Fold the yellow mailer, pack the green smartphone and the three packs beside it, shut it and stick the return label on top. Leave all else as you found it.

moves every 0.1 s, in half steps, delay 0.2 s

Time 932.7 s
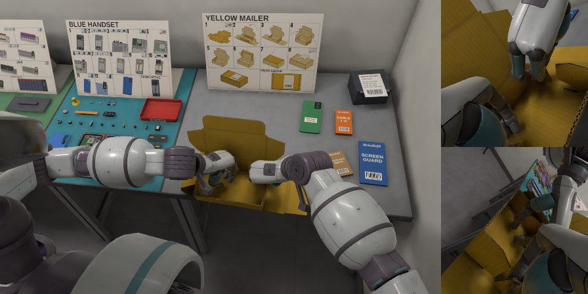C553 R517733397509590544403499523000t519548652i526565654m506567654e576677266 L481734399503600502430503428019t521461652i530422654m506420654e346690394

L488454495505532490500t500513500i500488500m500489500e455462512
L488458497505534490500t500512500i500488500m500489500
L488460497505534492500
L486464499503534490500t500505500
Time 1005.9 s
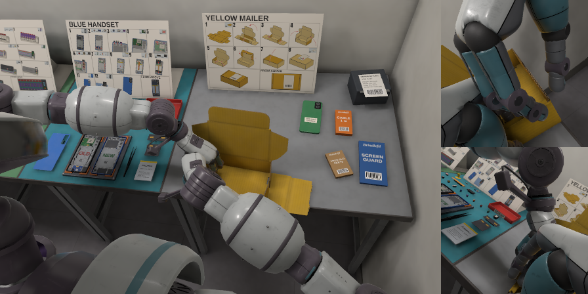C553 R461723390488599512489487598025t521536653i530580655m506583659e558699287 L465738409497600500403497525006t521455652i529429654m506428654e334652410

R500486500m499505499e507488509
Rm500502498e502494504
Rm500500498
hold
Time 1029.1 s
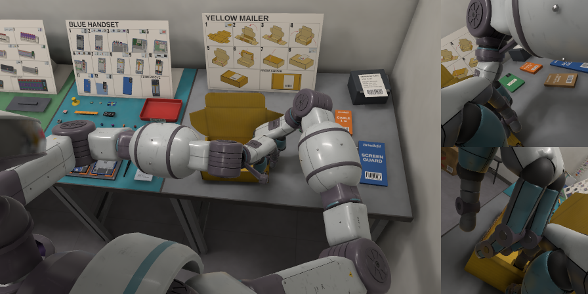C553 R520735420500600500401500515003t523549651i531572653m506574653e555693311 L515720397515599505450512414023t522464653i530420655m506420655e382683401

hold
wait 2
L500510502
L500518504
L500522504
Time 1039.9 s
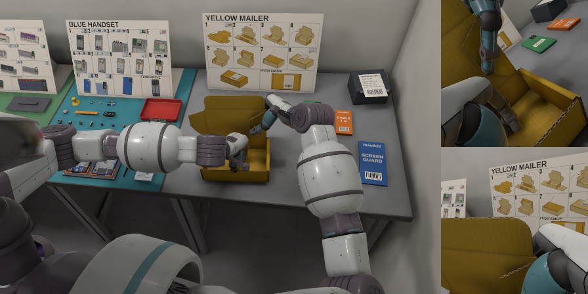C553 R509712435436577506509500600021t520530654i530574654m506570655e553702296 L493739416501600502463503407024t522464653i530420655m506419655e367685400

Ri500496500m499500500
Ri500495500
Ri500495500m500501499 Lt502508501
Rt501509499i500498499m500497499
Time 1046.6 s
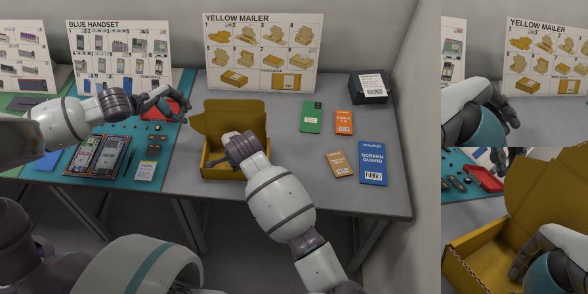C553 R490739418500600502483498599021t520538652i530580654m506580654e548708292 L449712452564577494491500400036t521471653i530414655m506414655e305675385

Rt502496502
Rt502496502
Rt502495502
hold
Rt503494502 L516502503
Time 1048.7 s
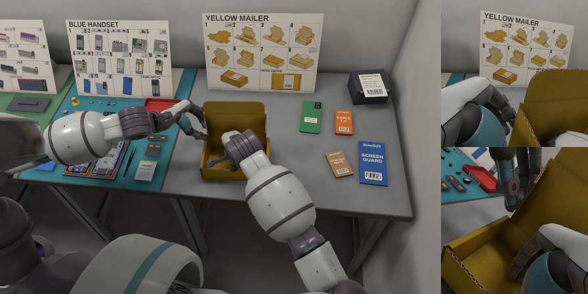C553 R491739418500600502483498599023t521536653i530580654m506580655e548708293 L469713434564577493489500401036t520471653i530415655m506415655e320686387

L525500508t501500500i500507500m500506500
Rt503493502 L521500506i500507500m500505500
L517502507i500501499m500506500
L513502507m500506500
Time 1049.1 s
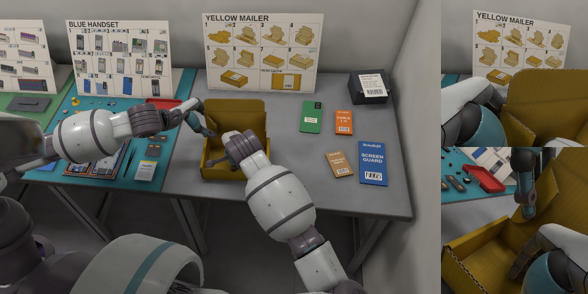C553 R491739418500600503483498599024t521536653i530580654m506580655e548708293 L475712435564577493489500401026t520469653i530423655m506422655e325687389

L513502507m500506500
L511502507t502487497i500509498m500502498
Lt503476494i500516496m501504497
Lt504469490i499520493m501507495
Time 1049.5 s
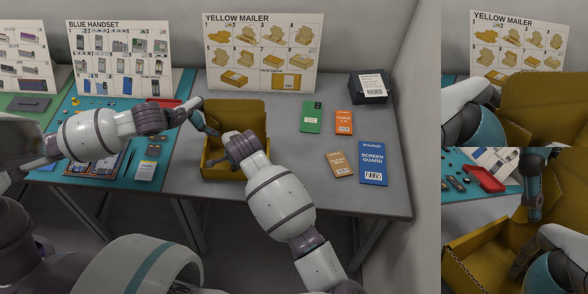C553 R491739418500600503483497599024t521536653i530580654m506580655e548708292 L477712436564577493489500401021t520467653i530424654m506427655e327688389

Lt502484495i499512496m500505498
Lt500494498i500509497
Lt501492497i500511496m500504499
Lt501491497i500511496
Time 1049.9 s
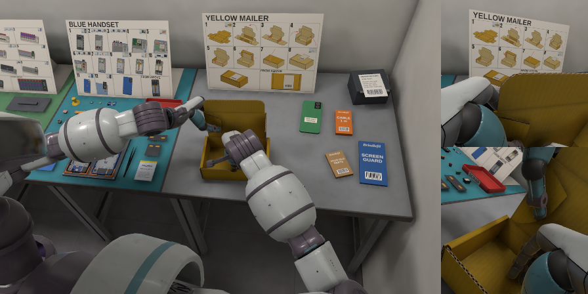C553 R491739418500600503483497599024t521536653i530580654m506580655e548708292 L477712436564577493489500401004t521455651i529431653m506430653e328688389

Rt503492502 Lt501489497i500511496m500505499
hold
Lt501488497
Lt501487496i499512496m501505498
Lt500487496
Rt503493502
L500504500
Rt503492502
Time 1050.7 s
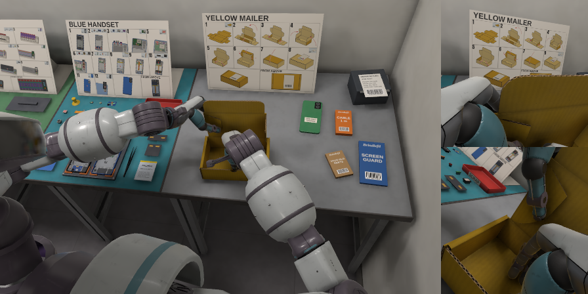C553 R491739418500600503483497599024t521536653i530580654m506580655e548708293 L477712436564577493489500401004t521456651i530433653m506431653e327688389

Rt503492502
Lt501483495i500514495m500507497
Lt501481494i500515494m500508497
L500504502t501484495i499512495m500506497
L494504501t500495498i499504498m500502499
L486504501t500500499i499499500m500499500
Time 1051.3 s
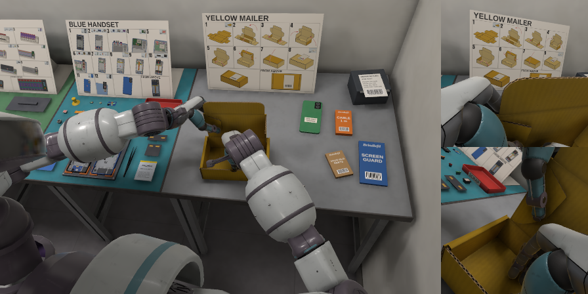C553 R491739418500600503483497599024t521536653i530580654m506580655e548708293 L477712436564577493489500401003t521457652i530434654m506432654e327688389

L476506500t500501500i500499500e475490494
L468504499t500501500i500499500m500499500e467486493
Rm500500499 L451500496t500501500i500500499m500499499e453484486
Rt502492502 L431500496t500502500i500498499m501498499e434478478
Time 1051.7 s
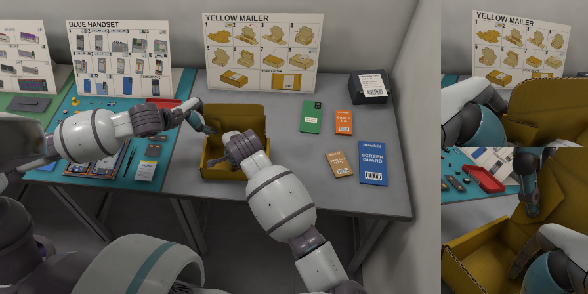C553 R491739418500600503483497599024t522536653i530580654m506580655e548708292 L473713436564577493489500401009t521459652i530430654m506428654e323686388

L411496496t500507500i500492499m501492499e415466471
L407492498t500511501i500485500m500487501e413460467
Rm500501500 L440496501t500511501m499489501e444472479
Rt502492502 Lt500506501i500492501m499494501
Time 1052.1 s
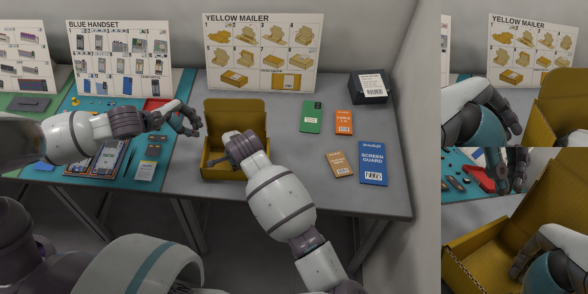C553 R491739418500600503483497599023t521536653i530580654m506580654e548708292 L455711434564577493489500401024t521465652i530422654m507420654e306680382

L504504502
Lt501499500m500499500
Lm500499500
Rm500500501
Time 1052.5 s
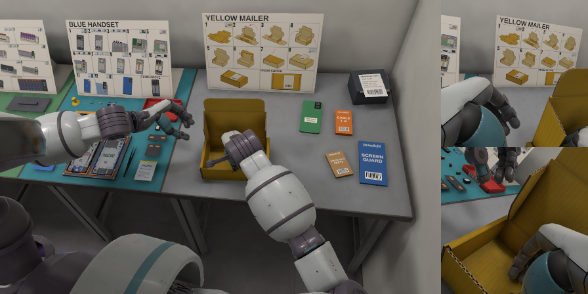C553 R491739418500600503483497599024t522536654i530580654m506580654e548708292 L453711434564577493489500401037t521471653i530414655m506415655e303678381

R500514496 L500502504
R499488492
R501460488t502491502
R501438486t500500499
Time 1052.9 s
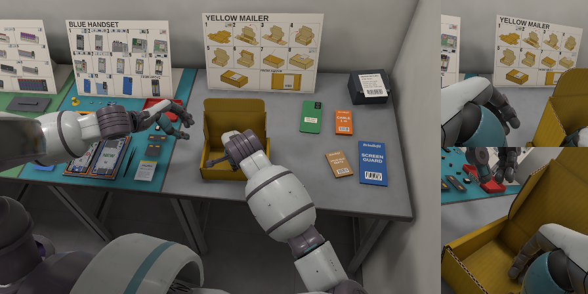C553 R490738418500600502483498599029t523531655i530580654m506580655e548708292 L452712434564577493489500401036t522470653i530414655m506414655e303679381

R496432482t498506498
R496432480t498507498
R515442469498500500500t499502499i500503500m500503499
R544464446494498501500t500496499i500506500m500506499
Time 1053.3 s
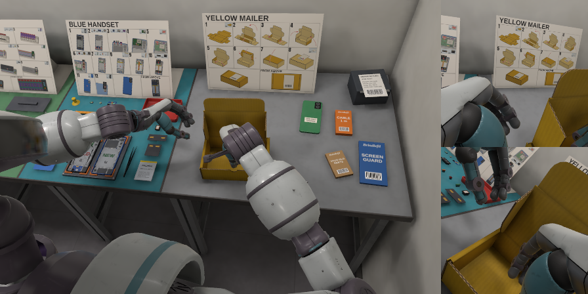C553 R490723414500600504483496599026t522534654i530580654m506580655e552704293 L452711434564577493489500401036t522470653i530414655m506414655e303678381

R565478436494498501500t500491500i500509500m500509500
R577486439494498501500t500489500i500510500m500511500e560444429
R584492451t500489500i500511500m500511500
R591496466498498500500t500489500i500511500m500511500
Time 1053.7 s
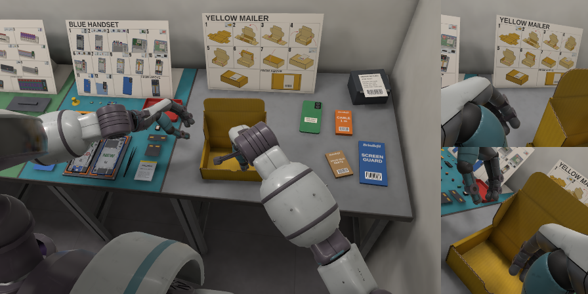C553 R502716402500600501482499598042t521527653i530589654m506590654e563695281 L453711434564577493489500401036t522470653i530414655m506414655e303678381

R596502474498498500500t500489500i500511500m500511500
R598502477498498500500t500489500i500511500m500511500
R599506483t500488500i500511500m500511500
R598508492t500488500i500511500m500511500
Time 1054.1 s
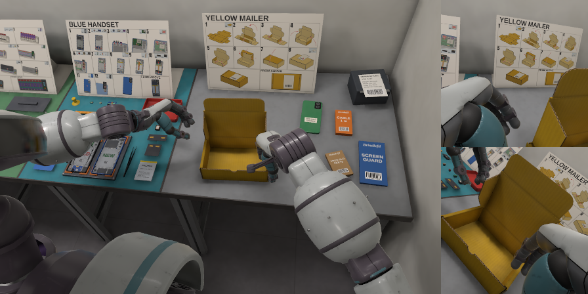C553 R523716395500600500480500598070t521513653i530604654m506604654e573682267 L452711435564577493489500401036t522470653i530414655m506414655e303678381

R595512506t500488500i500511500m500511500
R592518522t500489500i500511500m500511500
R589522536t500491500i500509500m500509500
R588524543
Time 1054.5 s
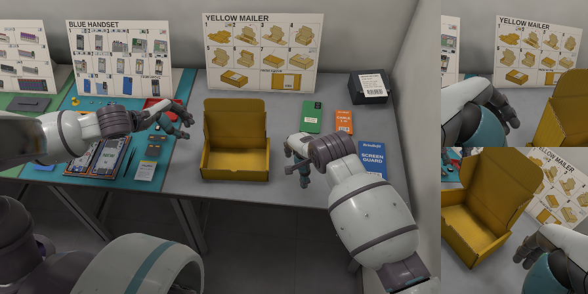C553 R543718396500600500480500598100t521498653i530618655m506618654e577674261 L452711434564577493489500401036t522470653i530414655m506414655e303678381

R586526545
R586526545502502498500
R586524545
R586522545
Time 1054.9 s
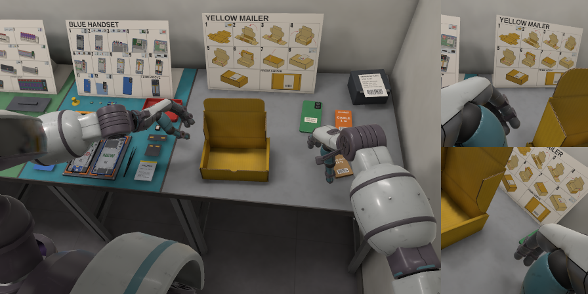C553 R563723406499600500481500598110t521493653i530624655m506623654e576676268 L453711434564577493489500401036t522470653i530414655m506414655e303678381

R565518535502502500500
R529510516
R506504501
hold
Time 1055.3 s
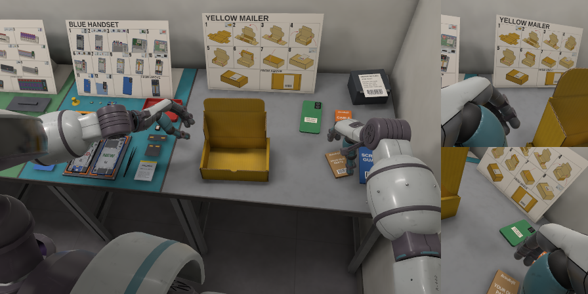C553 R576726413499600501482499598110t521493653i530624655m506623654e574678275 L453711435563577493489500401036t522470653i530414655m506414655e303678381

hold
hold
hold
R498498498
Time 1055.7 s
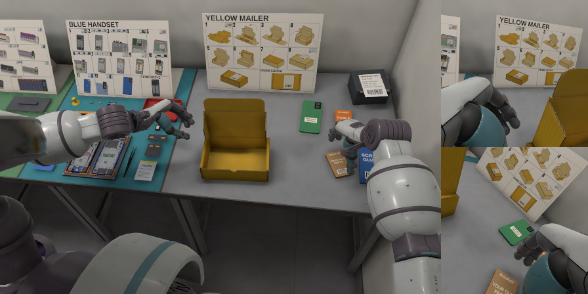C553 R576726412500600501482499598110t521493653i530624655m506623654e574678275 L452711434564577493489500401036t522470653i530414655m506414655e303678381

hold
hold
hold
hold
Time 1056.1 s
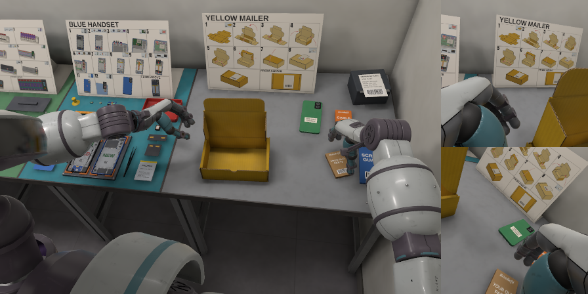C553 R576726412500600501482499598110t521493653i530624655m506623654e575678274 L452711434564577493489500401036t522470653i530414655m506414655e303678381

R500528502
R502552502
R500554500
R502540500
R500530500
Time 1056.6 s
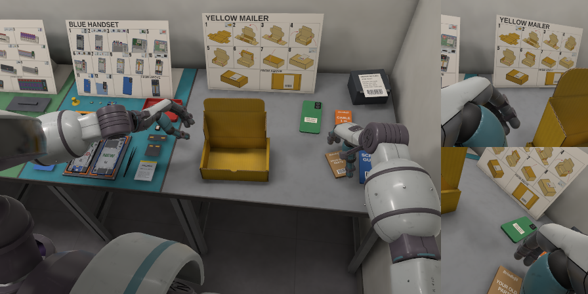C553 R576733412499600501482499598110t521493653i530624655m506623654e573681275 L452712434564577493489500401036t522470653i530414655m506414655e303678381

R500522500
R500518500
R500518500
R500516498
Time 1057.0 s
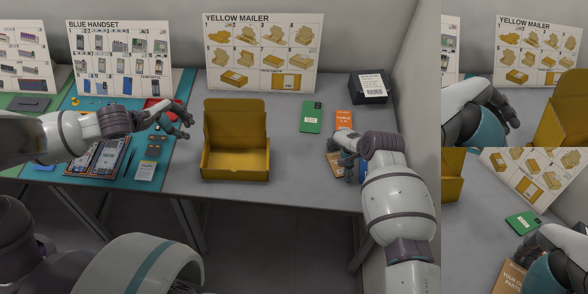C553 R577739412500600501482499598110t521493653i530624655m506623654e572683275 L452711434564577493489500401036t522470653i530414655m506414655e303678381

hold
hold
R500512500t500502500i500498500m500497501
R500508500t500505500i500495500m500494501
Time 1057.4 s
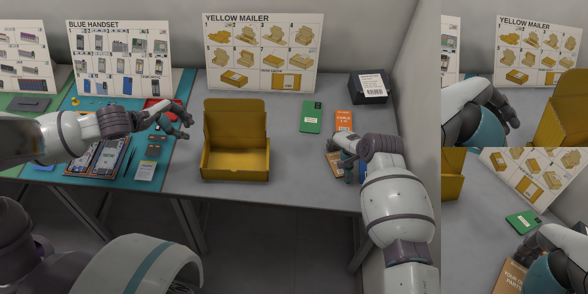C553 R577739413500600502482498598110t521493653i530623655m506623654e571684275 L452711434564577493489500401036t522470653i530414655m506414655e303678381

R500506498i500495500
R500504498t500506501i500495500
Rt500507500i500495500
Ri500495500m500494500
Ri500495500
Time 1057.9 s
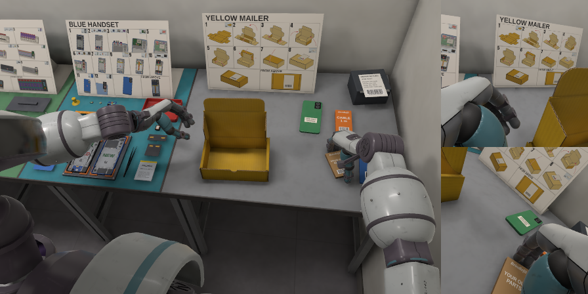C553 R577739413500600502482498598103t521496653i530617655m505622654e572683275 L452711434564577493489500401036t522470653i530414655m506414655e303678381

Rt500507500i500495500m500495500
Rt501503501i499500500m500494501
Ri500501500
hold
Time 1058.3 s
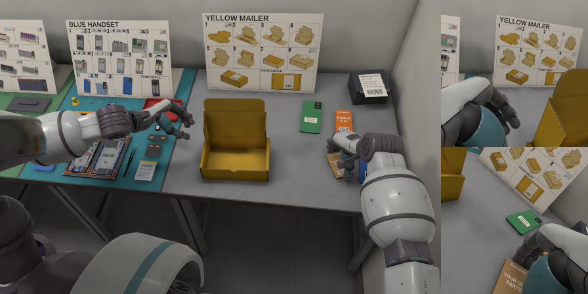C553 R576739412500600502482498598096t521499652i530612654m505619654e572683275 L452711434564577493489500401036t522470653i530414655m506414655e303678381

Rt500502500
Rt500501500m500495500
R500500500
R500494500
R500484500m500495500
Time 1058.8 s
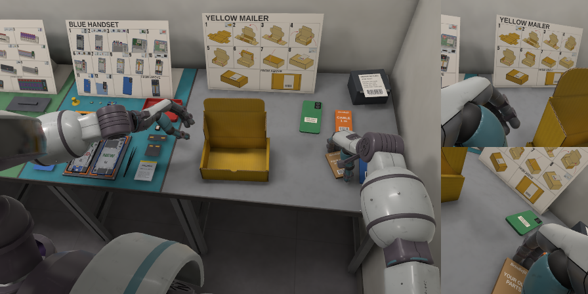C553 R576739413500600502482498598095t521499653i530614654m505615654e572683275 L452711434564577493489500401036t522470653i530414655m506414655e303678381

R500474500t501502500i500499500m501500500
R500464500t501509501i500495500m500498500
R500458500t501516501i500490501m500496500
R500452500t500520501i500488501m500493500
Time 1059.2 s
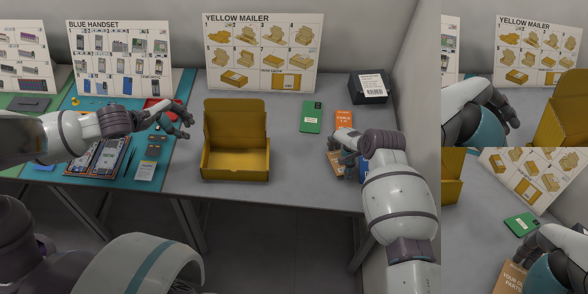C553 R576734412500600501482499598093t521500653i530613654m506613654e573681275 L453711434564577493489500401036t522470653i530414655m506414655e303678381

R500454500
R500470500t500519500i499487500m500493499
hold
R500500500
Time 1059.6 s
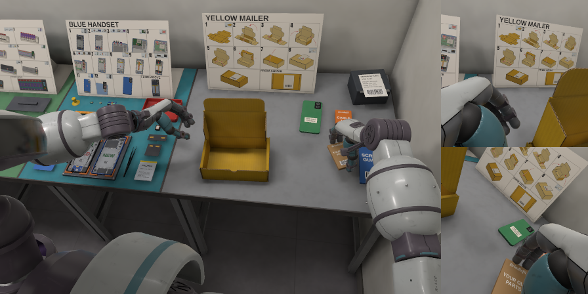C553 R576725412500600501482499598090t521502653i530612655m506613655e575678275 L452711434564577493489500401036t522470653i530414655m506414655e303678381

hold
hold
hold
R483478493500492500500
R463458487500484500500
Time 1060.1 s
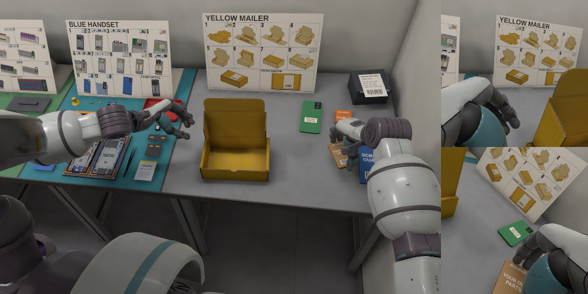C553 R576725412500600501482499598090t521502653i530611655m505612654e575678275 L453711434564577493489500401036t522470653i530414655m506414655e303678381

R444460483500476500500
R428480478498468500500
R420492475498466500500
R418494475498464500500
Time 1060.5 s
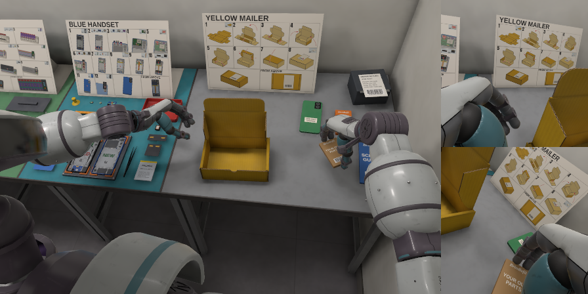C553 R565718409500600501465499594090t521502653i530611655m505612654e576676273 L452711434564577493489500401036t522470653i530414655m506414655e303678381

R418494475498464502500
R418494475498464502500
R418494475498464502500
R416494479498464502500
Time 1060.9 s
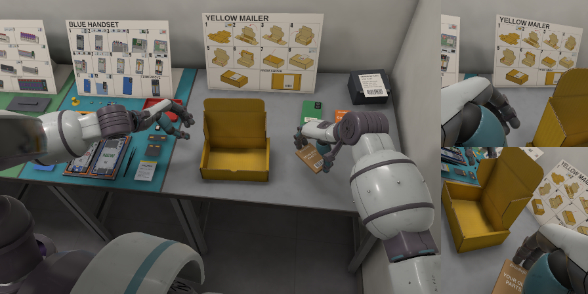C553 R547716403501600500441500581090t521502653i530611655m505612654e576677274 L453711434564577493489500401036t522470653i530414655m506414655e303678381

R413496487498464500500
R409498498500464500500
R408498506500464502500
R407500512498464502500
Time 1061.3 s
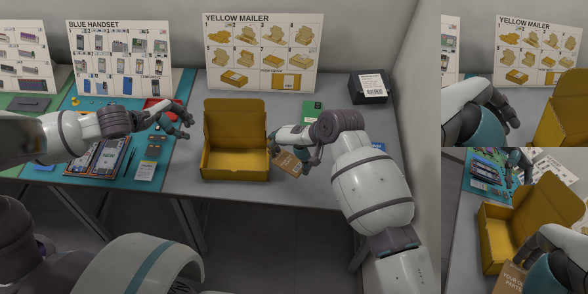C553 R528716401501600500422501562090t521502653i530611655m505612654e573680280 L453711434564577493489500401036t522470653i530414655m506414655e303678381

R409500516498464500500
R409500520500464500500
R416500523502464502500
R422504529504466502500
